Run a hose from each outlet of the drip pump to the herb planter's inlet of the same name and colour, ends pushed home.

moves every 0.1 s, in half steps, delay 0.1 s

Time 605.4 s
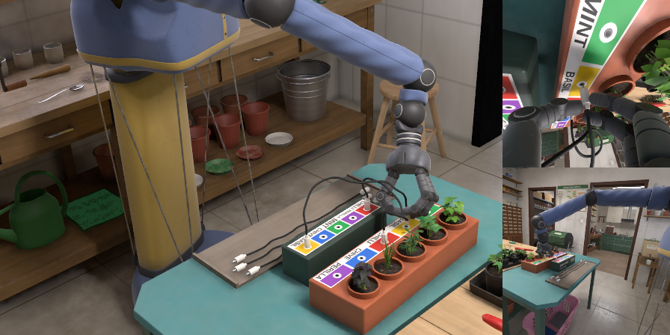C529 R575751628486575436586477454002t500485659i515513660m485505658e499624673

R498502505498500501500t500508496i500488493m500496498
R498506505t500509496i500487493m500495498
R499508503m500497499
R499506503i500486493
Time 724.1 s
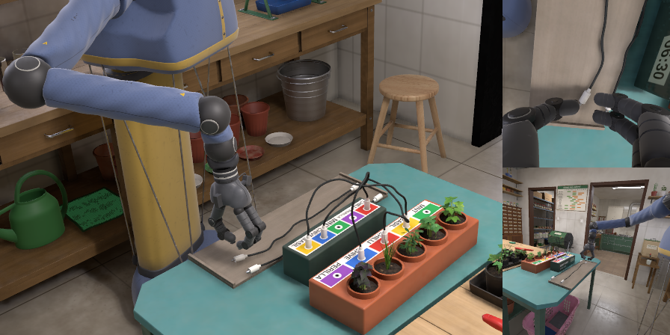C529 R472762630509599489581486443021t500478659i515521660m485521660e359653647

hold
R499494504
hold
hold
R503516503498514501500
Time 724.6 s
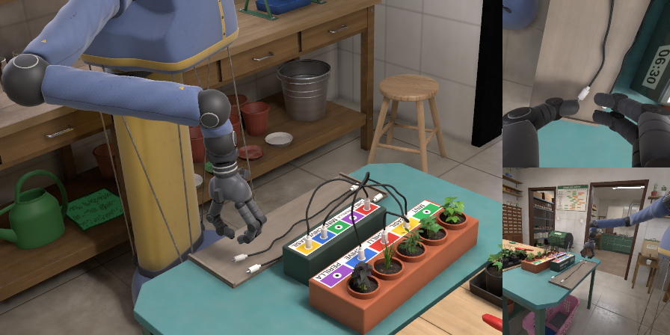C529 R472761630509599489583487445021t500478659i515521660m485521660e359652647

R506536504498530501500
R506544506500534500500
R506540504500530500500
R503530503500520500500
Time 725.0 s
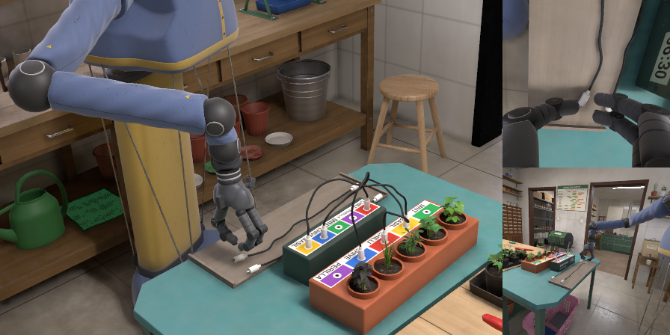C529 R473769630506599488570487430021t500478659i515521660m485521660e364658647

R501524504
R499520503497502499500
R499516503
R499508503
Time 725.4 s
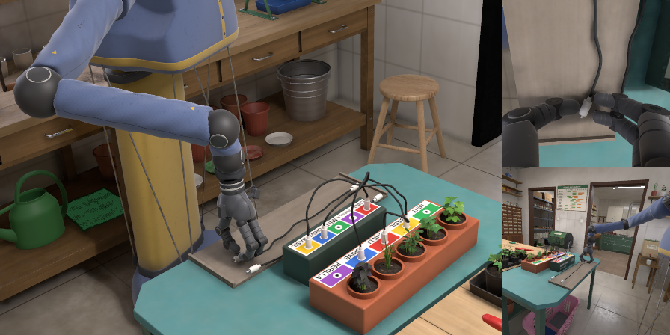C529 R473775630505599487565487426021t500478659i515521660m485521660e364661647

R501500502500500500500
hold
hold
R501498502
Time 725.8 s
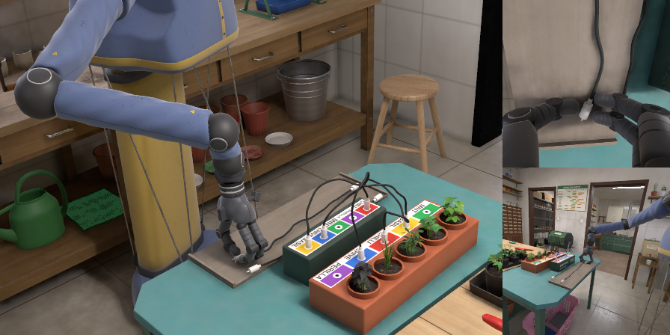C529 R473776630505599487565487426021t500478659i515521660m485521660e365661647

Rt500504500i500496500m500496500
R501498502t500505500i500495500m500495500
Ri500495500
Rt500503500i500495500m500495500
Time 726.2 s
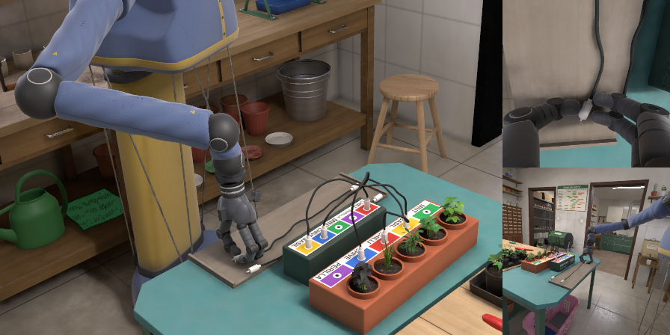C529 R473776630505599487566487426013t500482659i515517660m485517660e365661647

Rt500503500i500495500m500495500
Rt500503500i500495500m500495500
Rt500499500i500495500m500495500
Ri500494500m500501500
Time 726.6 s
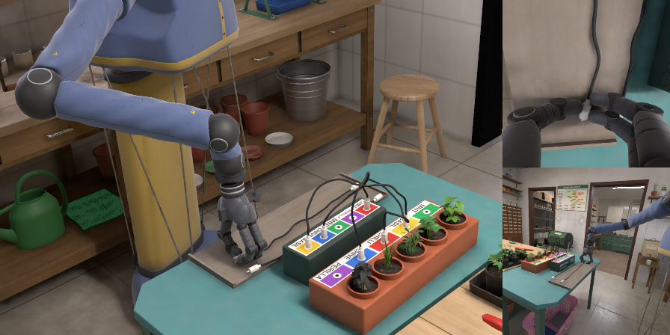C529 R473776630505599487565487426007t500483659i515513661m485513661e365661647

Rt500502499i500498499m500498499
Rt500505498i500498498m500497498
Rt500506497i500498497m500496498
R499500503t500505498i500497498
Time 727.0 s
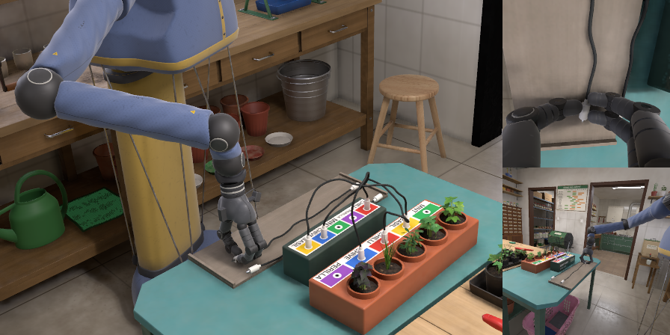C529 R473776630505599487565487426006t500483659i515512660m485513660e365661647

R501502502t500503499i500498499m500497499
R501504504t500503499
hold
R499504503
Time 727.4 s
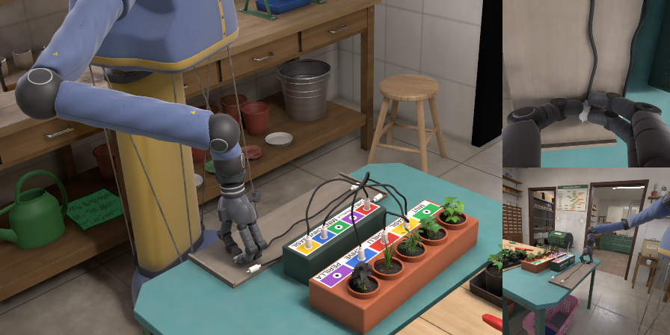C529 R473776630505599487565487426006t500484658i515512660m485513660e365661647

hold
R499494503t500504499i500497499m500496499
R499482503500504500500
R501472504500518500500
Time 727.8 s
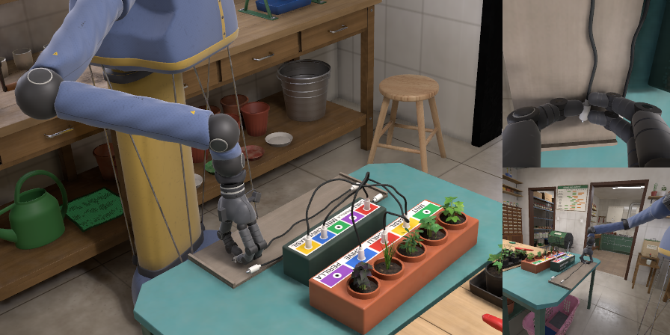C529 R473776630505599487565487425006t500484659i515512660m485513660e365661647

R501468504500530500500
R501468504500536500500e513496495
R499472504500536500500e513494495
R501480502500522500500t500505498i500495498m500495498
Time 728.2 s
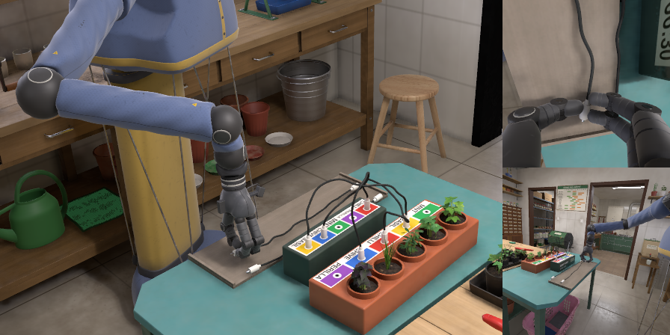C529 R473770630503599486547487413006t500484659i515512660m485513661e367660646

Rt500503498i500497498m500496498
hold
Rt500504498i500496498
hold
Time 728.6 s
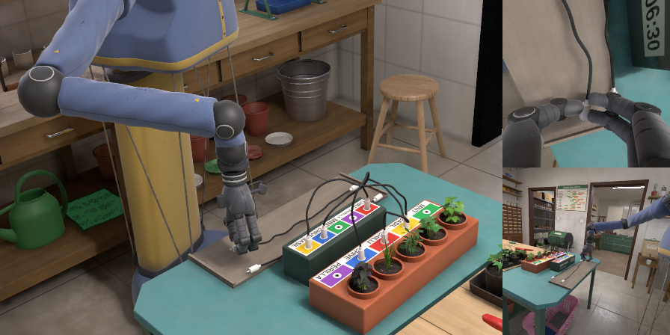C529 R474768630502599486542487410006t500484659i515512660m485513661e367660646

Ri500497498
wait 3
R510456509496508489500
R522416514494514477500
R528400518493516468500
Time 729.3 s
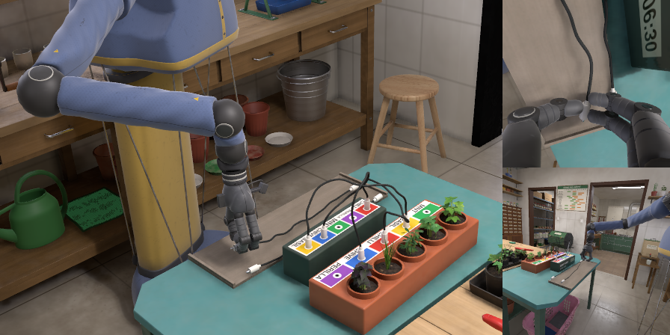C529 R476760631509598483535481408006t500484659i515512660m485513661e362655646

R533412520491518463500
R537434521490520459500
R541456519491522457500i500497499
R542476521490522455500
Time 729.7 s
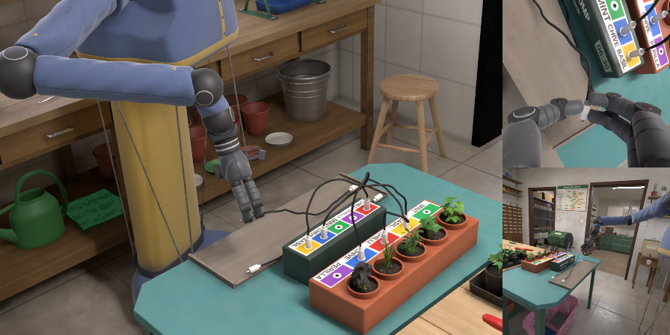C529 R483746634530592475517469407006t500484659i515512660m485513661e350645649

R542488521490522455500
R540494522490522455500
R538496523490520455500i500496498
R535496521490520459500
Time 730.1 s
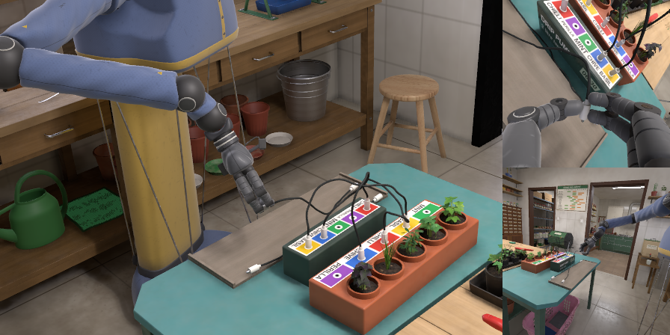C529 R493744638551577462490461408006t500484659i515512661m485513661e344642651

R532496518490518461500i500497498
R529498517489516464500
R527498516490516465500
R529500517491516467500
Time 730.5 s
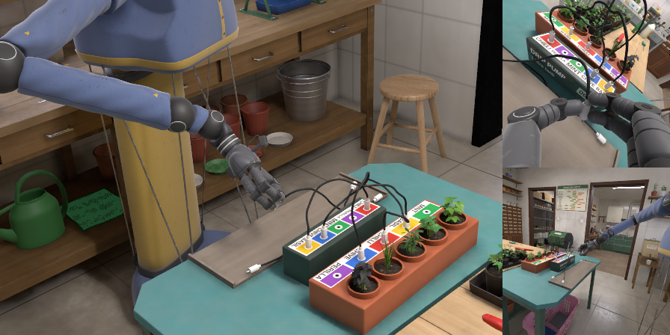C529 R501743641563559450468461414006t500484659i515512660m485513661e344650652

R531500517490518465500
R532500518489518464500e526632527
R531502517489520464500
R531502517489522464500
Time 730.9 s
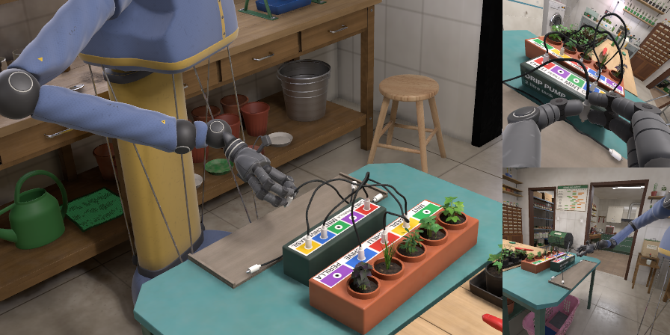C529 R509743645569537438447468422006t500484659i515512660m485513661e350675657

R534500518487522462500
R539504514487522462500
R547506507489522462500
R549504495489520468500
